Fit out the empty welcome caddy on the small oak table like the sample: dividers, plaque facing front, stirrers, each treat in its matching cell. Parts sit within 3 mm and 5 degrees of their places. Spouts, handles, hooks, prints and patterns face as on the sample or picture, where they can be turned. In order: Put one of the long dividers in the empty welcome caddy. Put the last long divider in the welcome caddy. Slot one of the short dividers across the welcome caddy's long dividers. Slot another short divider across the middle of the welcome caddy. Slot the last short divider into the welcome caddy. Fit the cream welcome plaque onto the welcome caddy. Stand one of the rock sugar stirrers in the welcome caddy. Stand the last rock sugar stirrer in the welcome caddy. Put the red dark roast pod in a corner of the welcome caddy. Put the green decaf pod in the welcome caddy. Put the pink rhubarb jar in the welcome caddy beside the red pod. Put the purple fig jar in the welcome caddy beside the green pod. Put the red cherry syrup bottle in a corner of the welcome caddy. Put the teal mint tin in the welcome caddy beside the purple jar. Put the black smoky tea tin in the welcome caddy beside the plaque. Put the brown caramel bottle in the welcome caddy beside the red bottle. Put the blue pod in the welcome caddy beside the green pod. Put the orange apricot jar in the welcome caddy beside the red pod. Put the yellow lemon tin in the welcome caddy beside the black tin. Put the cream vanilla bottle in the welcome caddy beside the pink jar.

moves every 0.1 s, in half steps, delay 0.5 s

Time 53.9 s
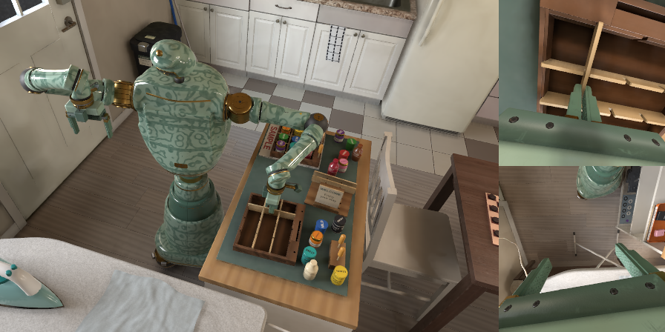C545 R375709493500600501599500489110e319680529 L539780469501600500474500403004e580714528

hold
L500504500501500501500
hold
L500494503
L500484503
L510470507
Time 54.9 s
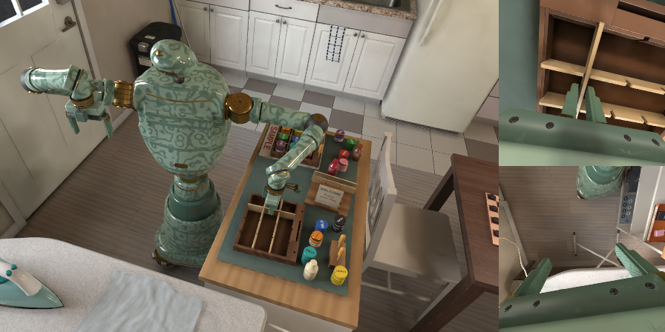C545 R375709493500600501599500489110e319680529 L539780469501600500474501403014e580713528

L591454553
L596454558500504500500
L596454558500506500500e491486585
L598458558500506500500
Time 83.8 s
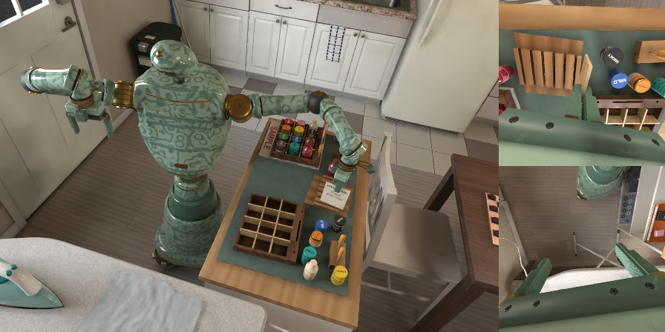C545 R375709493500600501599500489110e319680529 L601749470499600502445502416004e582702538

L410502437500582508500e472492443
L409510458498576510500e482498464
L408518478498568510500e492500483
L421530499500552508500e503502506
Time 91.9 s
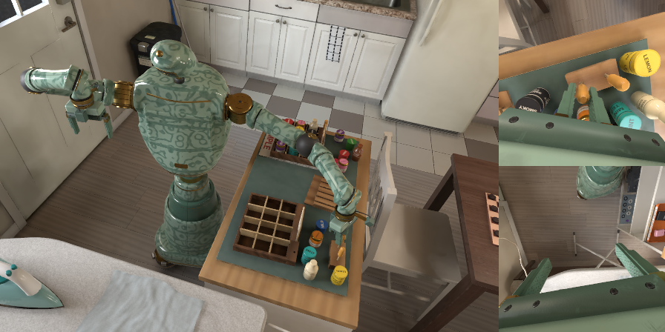C545 R375709493500600501599500489110e319680529 L600770429513598488430501429022e570721505

hold
L499490501500500500496
L499476501
L497456500
L490442498
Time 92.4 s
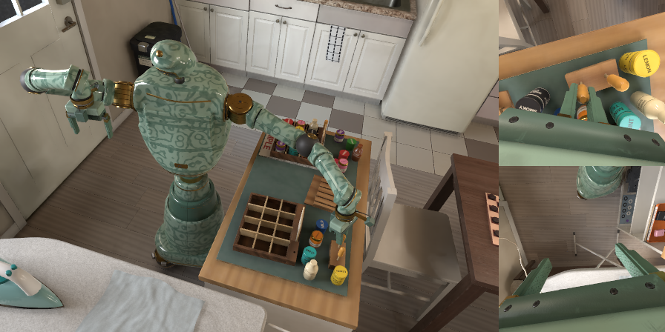C545 R375709493500600501599500489110e319680529 L600770429513598488430501429017e570721505

L472434497
L451434495
L424444491500500503500
L404460488e496488493
L393478485500502503500e493490487
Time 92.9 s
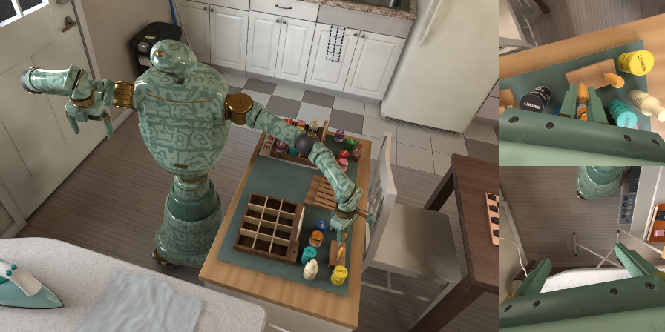C545 R375709493500600501599500489110e319680529 L599764429513598488430501429017e570719504

L390494485
L396514485
L410532488
L432544491
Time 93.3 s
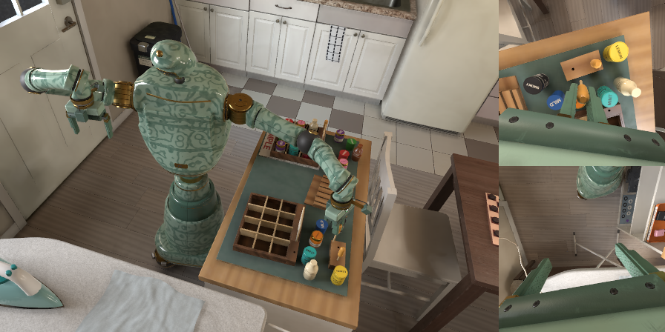C545 R375709493500600501599500489110e319680529 L587751427513598487430500429017e570716503

L456548495500500503500
L479540498
L494526500
hold
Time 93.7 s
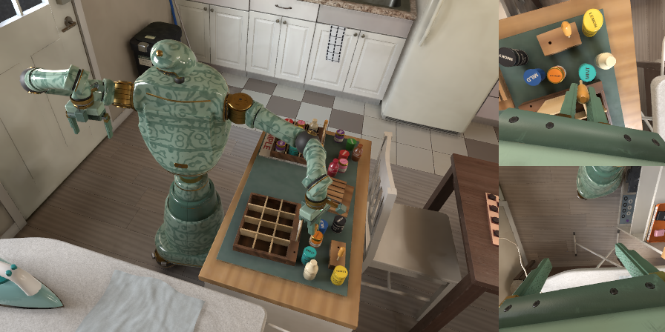C545 R375709493500600501599500489110e319680529 L565751424513598487429499429017e567717500

L499502501
hold
hold
L503502500
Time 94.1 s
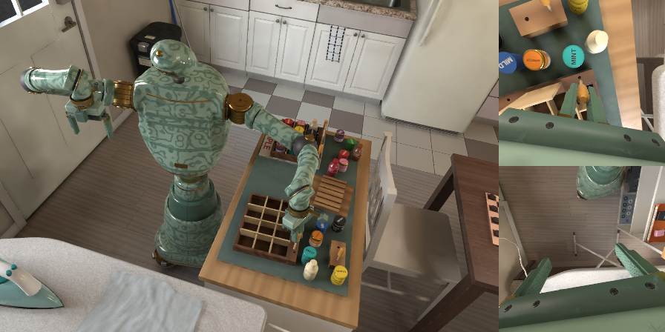C545 R375709493500600501599500489110e319680529 L557760423511598487429499429017e567720499

L504504501501500499500
L506504500501500496500
L506506500
L504508501500498497500
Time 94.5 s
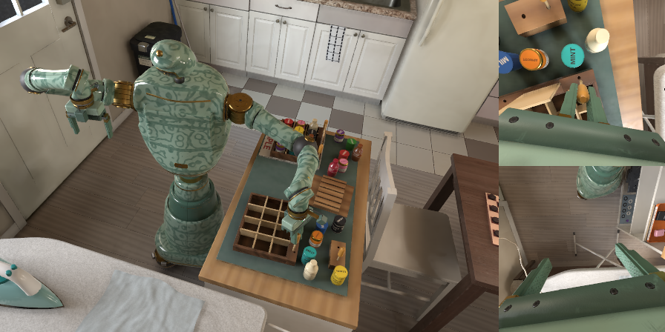C545 R375709493500600501599500489110e319680529 L556761423511598487429499429017e567720499

L503508503
L501510501
L500510500
hold
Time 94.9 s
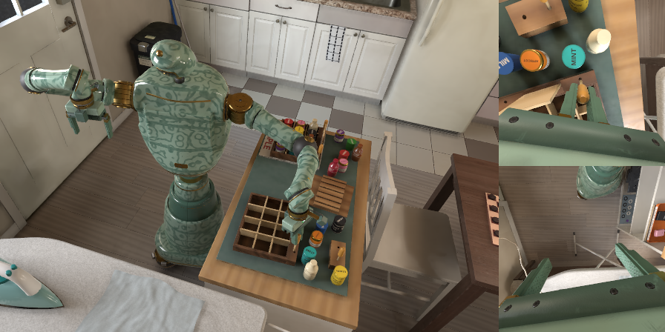C545 R375709493500600501599500489110e319680529 L557762422513598488429500429017e566720499

hold
hold
L500506500500500500508
L500514500
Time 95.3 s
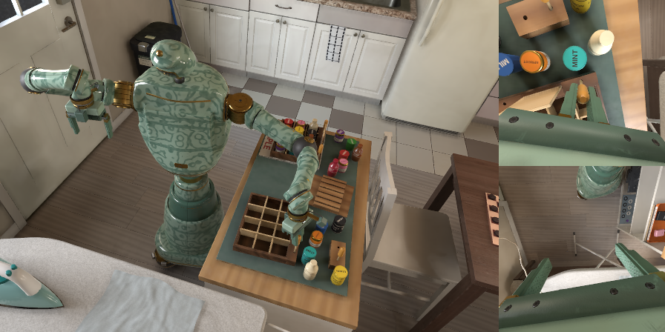C545 R375709493500600501599500489110e319680529 L558765423514598488430501429017e566721499

L499518501
L500518503
L501512501
L500508500
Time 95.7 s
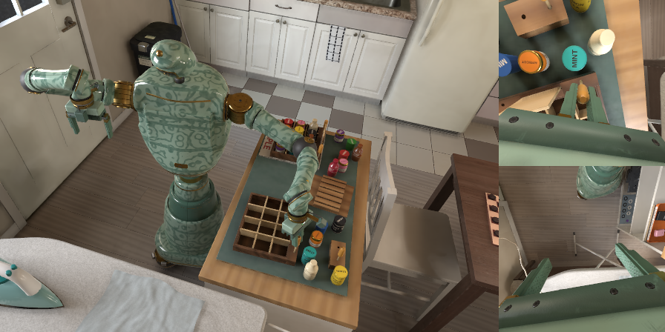C545 R375709493500600501599500489110e319680529 L558766422514598488430501429017e566722499

hold
hold
hold
L501498501500500500510
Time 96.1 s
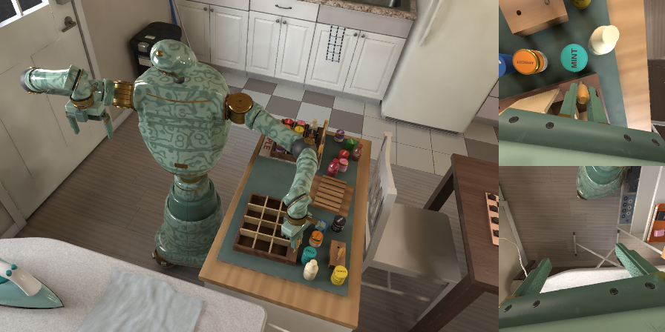C545 R375709493500600501599500489110e319680529 L558769423514598488430501429017e566723500

L501498501500500500504
hold
L499500501500500500507
hold
hold
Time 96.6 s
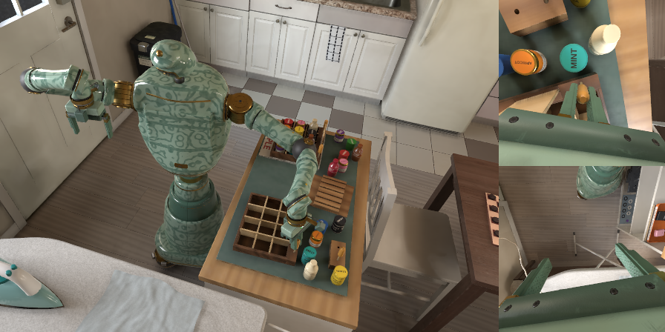C545 R375709493500600501599500489110e319680529 L558770422514598488430501429017e566723500

L500498500
hold
hold
hold
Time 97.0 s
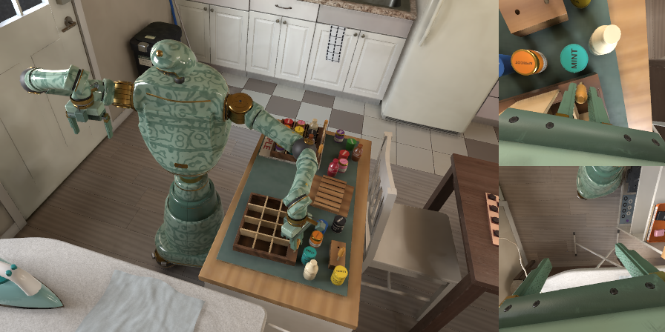C545 R375709493500600501599500489110e319680529 L558770423514598488430501429021e566723500

L501494501
L501484501
L501468501
L503452500499496501500
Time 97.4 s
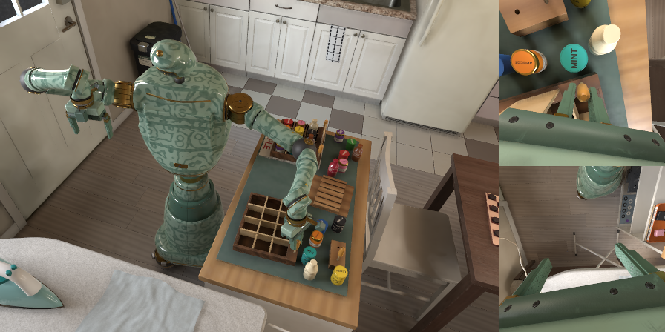C545 R375709493500600501599500489110e319680529 L558770422514598488430501429028e566723499

L508446500496484504503
L518452499491470508500
L531464495487454513500
L541478493484440518500
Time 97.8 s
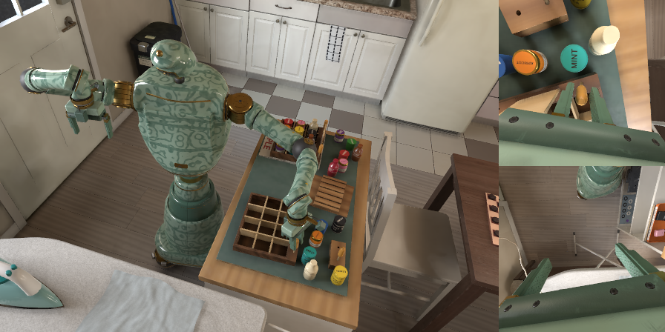C545 R375709493500600501599500489110e319680529 L558768423514598488430501429028e566722499

L545490492483430520500
L548492492483426522500
L548494492483426525500
L550494493484426527500
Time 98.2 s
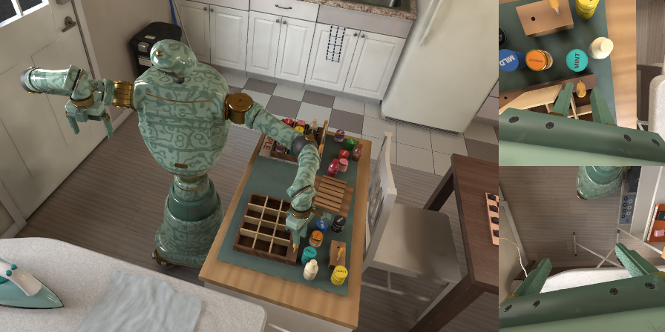C545 R375709493500600501599500489110e319680529 L561757422512598485442494419031e568718500

L550494491487426530500
L550492491488428531500
L548492492490428530500
L548492492491428531500
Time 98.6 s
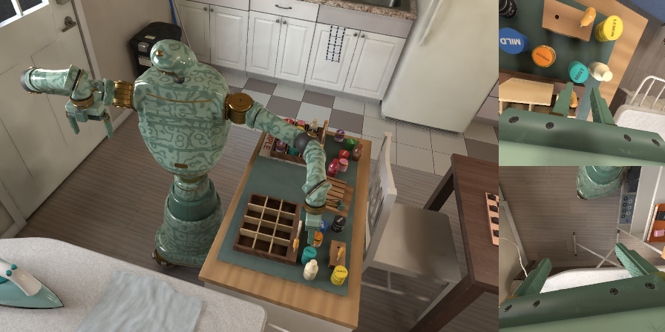C545 R375709493500600501599500489110e319680529 L570755420506597477492478403031e570717504

L548494492493430532500
L547496493494432534500
L542500495495438530500
L534504495497450525500
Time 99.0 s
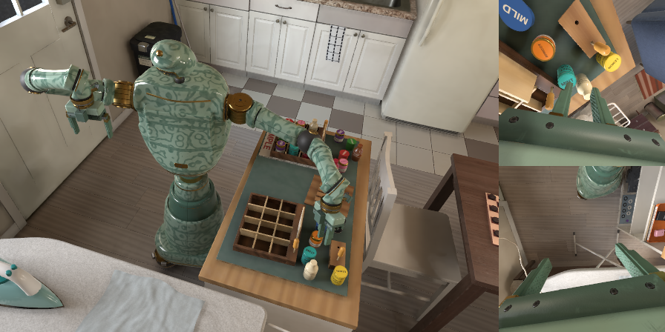C545 R375709493500600501599500489110e319680529 L581754418499595470549474417031e571717505

L521510496497466517500
L511512497498482510500
L506510500500492503500
hold
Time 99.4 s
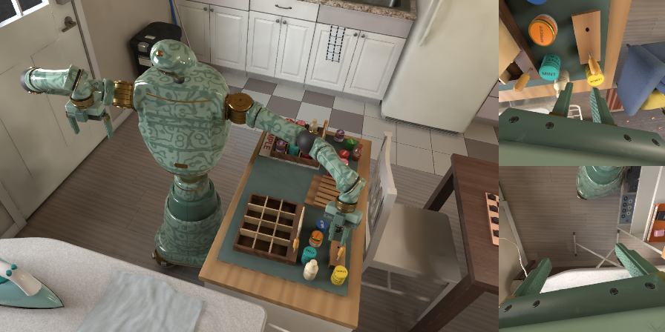C545 R375709493500600501599500489110e319680529 L591753417494593463588488455031e570716504

hold
hold
L503504503500502500500
L504510501501502501500
